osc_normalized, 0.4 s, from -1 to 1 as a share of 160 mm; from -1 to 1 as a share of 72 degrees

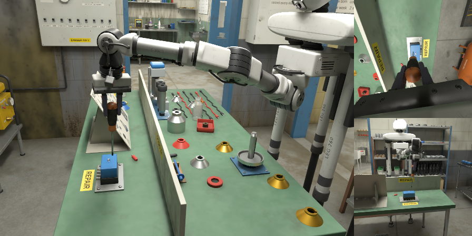R 895 -17 282, 4 -9 -99, 100 8 3, 31. Base. Camera 952 825 608, -29 -88 -38, -95 30 3

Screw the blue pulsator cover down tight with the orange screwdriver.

[0.036, -0.240, -0.011, 0.053, 0.049, 0.479, 0.51, 0.000, 0.000, 0.000]
